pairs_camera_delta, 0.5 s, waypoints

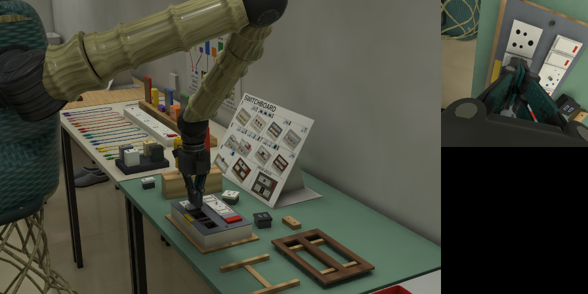R -72 149 1726, 2 95 32, 89 -16 42, 0. Base. Camera 789, -2 -95 -32

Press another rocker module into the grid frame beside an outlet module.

position x=+0 y=+8 z=+3 rotation rx=-0.1 ry=+0.0 rz=-0.1 grip=+1 | base forward=+0 left=+0 turn_left=+0.0
